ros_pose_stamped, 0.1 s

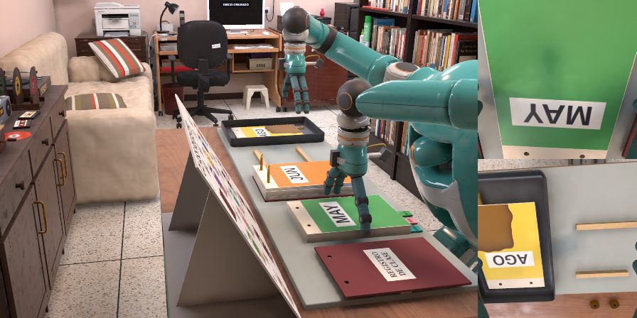R 394 -311 140, -1 0 -100, 10 100 0, 126, tips 0 -91 135, 12 90 136, -12 91 136. L 465 176 37, 0 -1 -100, 10 100 -1, 126, tips 0 92 135, 12 -91 136, -12 -91 136. Base. Camera 932 1011 488, -26 -90 -34, -96 27 0
right_pose: {position: {x: 0.3938, y: -0.3112, z: 0.1400}, orientation: {x: -0.049, y: -0.999, z: 0.002, w: 0.004}}
right_gripper: {position: 0.1261}
right_thumb: {thumb_x: 0.0000, thumb_y: -0.0914, thumb_z: 0.1347}
right_index: {index_x: 0.0115, index_y: 0.0900, index_z: 0.1364}
right_middle: {middle_x: -0.0115, middle_y: 0.0908, middle_z: 0.1355}
left_pose: {position: {x: 0.4652, y: 0.1757, z: 0.0374}, orientation: {x: -0.050, y: -0.999, z: 0.005, w: 0.002}}
left_gripper: {position: 0.1261}
left_thumb: {thumb_x: 0.0000, thumb_y: 0.0920, thumb_z: 0.1346}
left_index: {index_x: 0.0115, index_y: -0.0906, index_z: 0.1361}
left_middle: {middle_x: -0.0115, middle_y: -0.0905, middle_z: 0.1362}
base: {forward: 0.0000, left: 0.0000, turn_left: 0.000}

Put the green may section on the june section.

right_pose: {position: {x: 0.3938, y: -0.3112, z: 0.1402}, orientation: {x: -0.049, y: -0.999, z: 0.002, w: 0.004}}
right_thumb: {thumb_x: 0.0000, thumb_y: -0.0911, thumb_z: 0.1346}
right_index: {index_x: 0.0115, index_y: 0.0904, index_z: 0.1362}
right_middle: {middle_x: -0.0115, middle_y: 0.0906, middle_z: 0.1357}
left_pose: {position: {x: 0.4654, y: 0.1759, z: 0.0335}, orientation: {x: -0.050, y: -0.999, z: 0.005, w: 0.001}}
left_thumb: {thumb_x: 0.0000, thumb_y: 0.0917, thumb_z: 0.1349}
left_index: {index_x: 0.0115, index_y: -0.0906, index_z: 0.1360}
left_middle: {middle_x: -0.0115, middle_y: -0.0906, middle_z: 0.1361}
